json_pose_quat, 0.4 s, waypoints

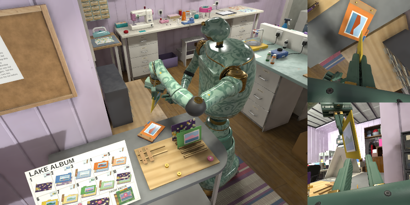R 397 -19 153, 68 57 46, 57 -81 16, 25. L 484 133 273, 11 -17 -98, 86 -48 18, 2. Base. Camera 566 1094 936, -7 -81 -59, -99 13 -7
{"right": {"position": [0.397, -0.019, 0.153], "rotation": [0.218, -0.470, -0.219, -0.827], "gripper": 0.025}, "left": {"position": [0.484, 0.133, 0.273], "rotation": [0.102, 0.859, 0.502, 0.007], "gripper": 0.002}, "base": [0.000, 0.000, 0.000]}

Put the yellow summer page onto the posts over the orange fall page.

{"right": {"position": [0.424, -0.006, 0.165], "rotation": [0.352, -0.437, -0.317, -0.765], "gripper": 0.022}, "left": {"position": [0.485, 0.133, 0.273], "rotation": [0.102, 0.859, 0.501, 0.006], "gripper": 0.000}}
